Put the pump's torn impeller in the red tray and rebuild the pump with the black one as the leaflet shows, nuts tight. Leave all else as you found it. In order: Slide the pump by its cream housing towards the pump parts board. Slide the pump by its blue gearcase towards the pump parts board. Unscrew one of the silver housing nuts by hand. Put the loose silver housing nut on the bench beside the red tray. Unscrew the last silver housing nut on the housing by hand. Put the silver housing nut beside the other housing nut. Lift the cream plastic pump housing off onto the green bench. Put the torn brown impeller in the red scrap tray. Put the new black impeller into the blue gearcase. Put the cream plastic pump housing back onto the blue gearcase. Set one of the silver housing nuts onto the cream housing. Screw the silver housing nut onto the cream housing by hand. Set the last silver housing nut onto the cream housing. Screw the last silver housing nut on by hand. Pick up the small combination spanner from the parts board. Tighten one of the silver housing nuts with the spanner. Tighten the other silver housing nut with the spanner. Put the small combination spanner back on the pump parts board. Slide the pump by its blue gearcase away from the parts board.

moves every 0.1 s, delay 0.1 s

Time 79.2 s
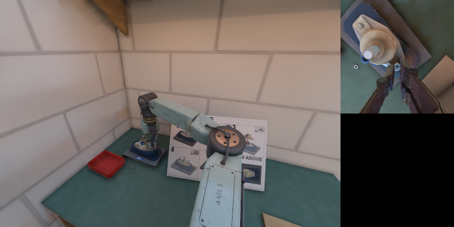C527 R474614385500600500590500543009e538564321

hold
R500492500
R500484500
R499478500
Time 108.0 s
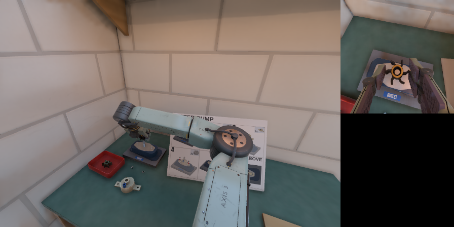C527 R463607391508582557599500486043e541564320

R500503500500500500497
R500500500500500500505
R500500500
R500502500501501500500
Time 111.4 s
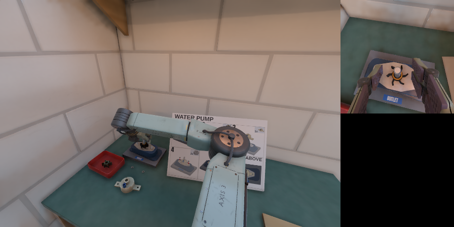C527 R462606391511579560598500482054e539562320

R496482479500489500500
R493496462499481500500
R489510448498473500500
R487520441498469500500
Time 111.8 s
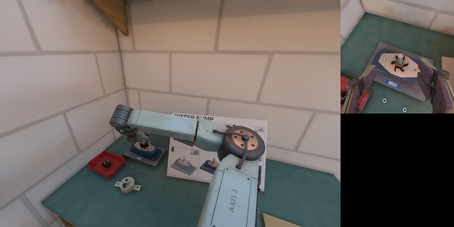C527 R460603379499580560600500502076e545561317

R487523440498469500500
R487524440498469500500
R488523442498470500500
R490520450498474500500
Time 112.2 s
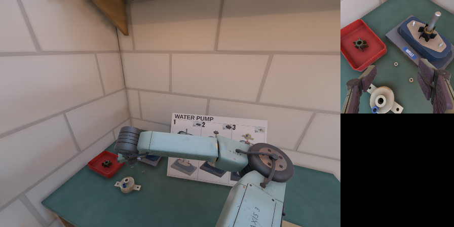C527 R455612354474581553589500545076e558569309

R492515464498481500500
R495509480498490500500
hold
R500501499500499500500
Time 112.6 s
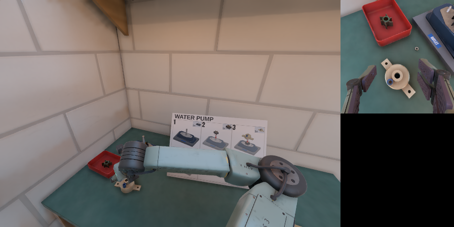C527 R452617341463582545577500563076e564576304

R500500500
hold
hold
R500503500
R501507500
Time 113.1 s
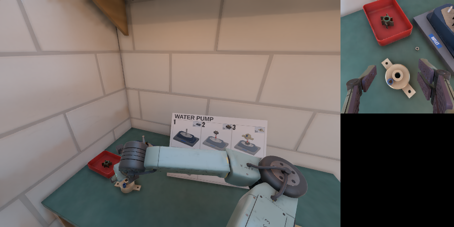C527 R452617341463581545577500564076e565576304

R501516500499500500500
R500522500
R500523500
R500519500
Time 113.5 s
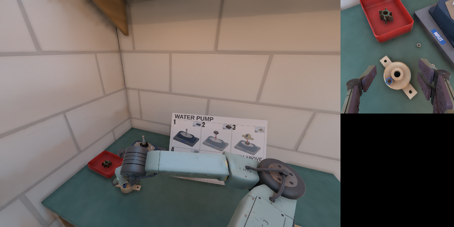C527 R453623341463582544577500564076e565579304

R500516500
R500513500
R500507500
hold
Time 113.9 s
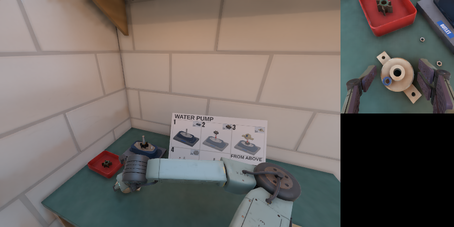C527 R452630341463582544577501564076e565583304

hold
R500500500500500500460
R500500500500500500460
R500500500500500500460
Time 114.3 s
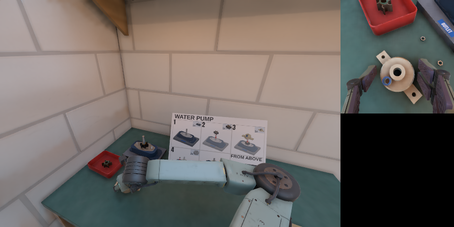C527 R453630341463582544577501564073e565583304

R500500500500500500460
R500500500500500500460
R500500500500500500490
R500500500500500500490
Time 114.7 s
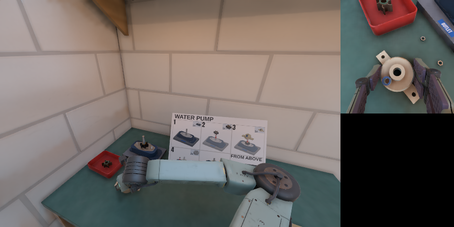C527 R453630341463582544577501564058e565583305

R500500500500500500490
hold
hold
hold
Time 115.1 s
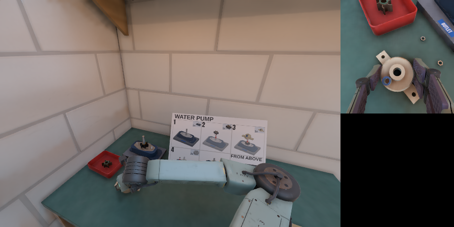C527 R453630341463582544577501564058e565583304

hold
R500493500
R501484502
R502473509500501500500
R504464519500503500500
R507461532500504500500
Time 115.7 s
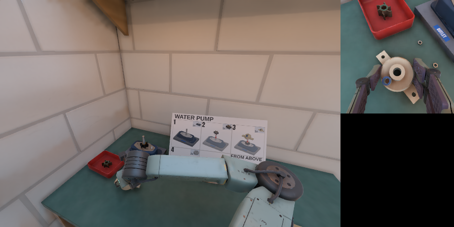C527 R453622344463582544578501563058e565578304

R509463543500505500500
R510464550501506500500
R510466552501507500500
R511468552501507500500
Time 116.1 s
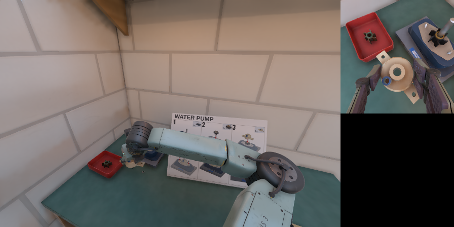C527 R456608359466582546581501558058e562573306

R511468551501507500500
R511473549501507500500
R510479547501507500500
R508494535501505500500
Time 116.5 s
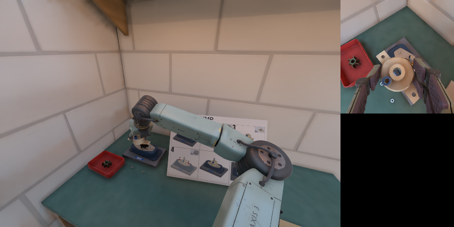C527 R461595381471582549587501550058e556567310

R505506521
R502511509
R500508503
R500505500500501500500
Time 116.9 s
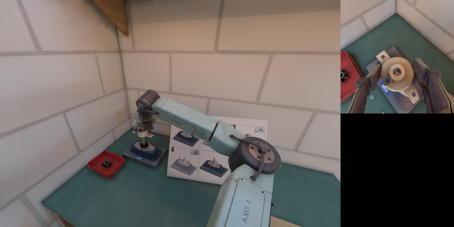C527 R463596391473582551589500546058e553567313

hold
hold
hold
R500501500
R500502500
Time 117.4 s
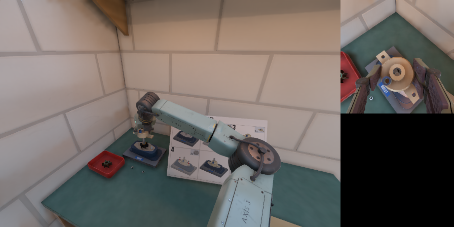C527 R463597391474582551589500545058e553568313

R500506500
R500510500
R500517500
R500522499
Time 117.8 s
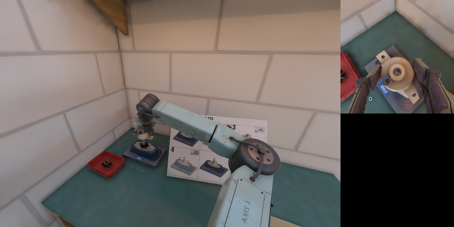C527 R463600391474582551589500545058e554570313

R500525499
R501523500
R501515500
hold
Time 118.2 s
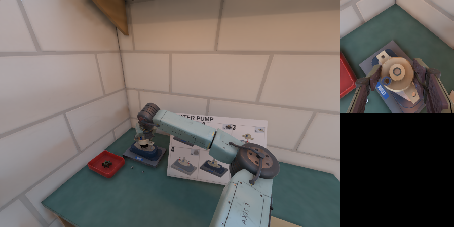C527 R463610391474582551589500545058e555574313

hold
R500500500
hold
R500502500
R500504500
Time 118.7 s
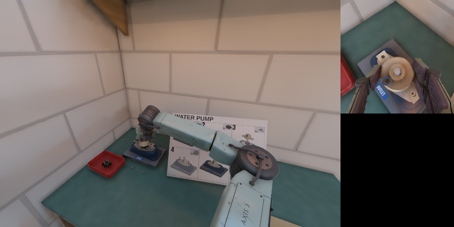C527 R463610391474582551589500545058e555574313

R500506500
R500506500
R500506500
R500506500
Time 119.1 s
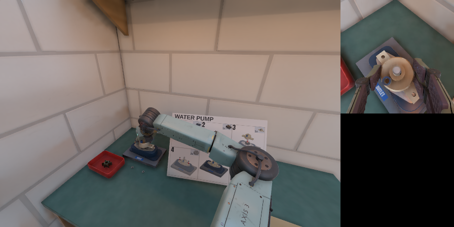C527 R463613391474582551589500545058e555575313

R500505500
R500505500
R500506500
R500505500
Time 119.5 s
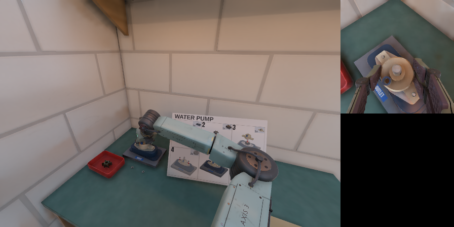C527 R463615391474582551589500545058e556577313

R500503500
hold
hold
R500502500500499499518
hold
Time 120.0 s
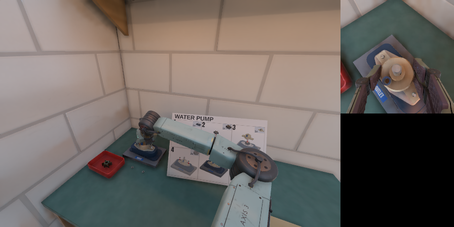C527 R463616391474582551589500546059e555577313

R500501500500500500500
hold
hold
hold
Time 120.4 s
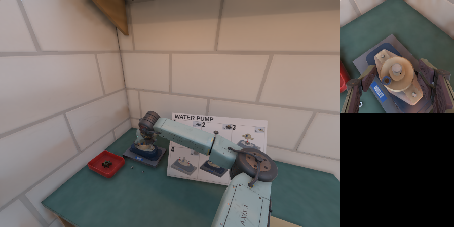C527 R463616391474582551589500546076e556577313

R500496500
R500485500
R500474500
R499468500
R499467500
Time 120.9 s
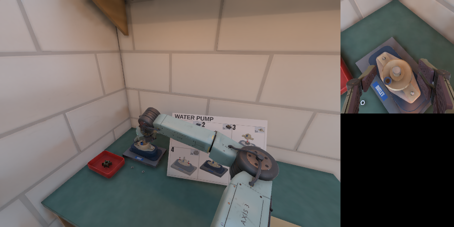C527 R463611391474582551589500546076e555574313

R500467500
R501470498499500499460
R501478493496500498460
R501492485492501496460
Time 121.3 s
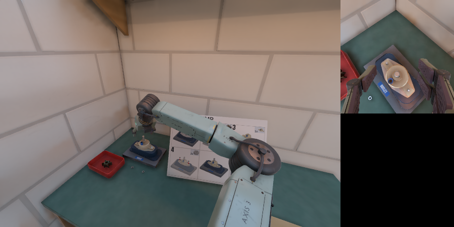C527 R463596391474583550589500546074e553566313

R503511473487501493460
R504528463482501491460
R504540458479501490500
R504546456478501490500
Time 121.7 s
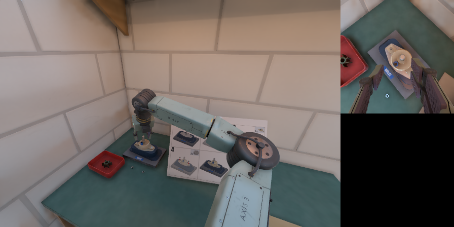C527 R464600381482592536589500545046e551563313

R505548460480501490500e493513509
R505547463482501491500
R503539472486500493500
R502526482490500495500
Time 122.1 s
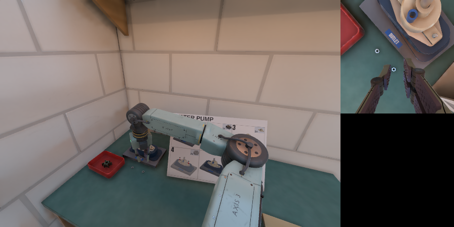C527 R466620364496600509590500543023e548568316

R501513491
hold
hold
hold
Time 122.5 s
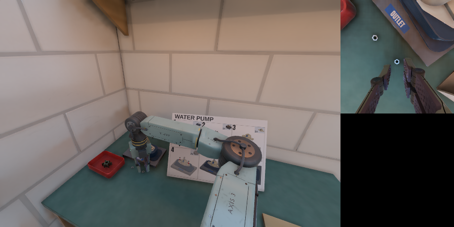C527 R467626359500600500590500543023e547570318

R499499500
R499500500
R499507500
R500515500
R500517500
